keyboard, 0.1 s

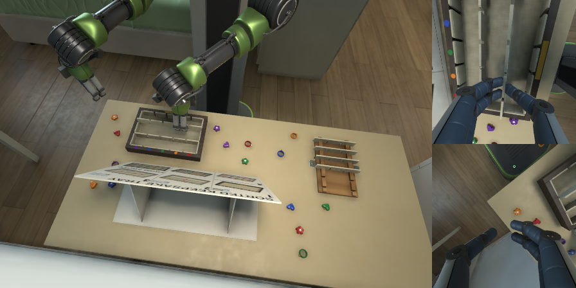R -380 616 521, 0 100 1, 78 0 -63, 22, tips 0 -20 146, 12 19 146, -12 19 146. L -89 680 444, -3 99 -11, 14 12 98, 0, tips 0 8 144, 12 -8 145, -12 -7 146. Base. Camera 730, 3 88 48, 100 -3 0

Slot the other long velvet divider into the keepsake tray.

L> f2
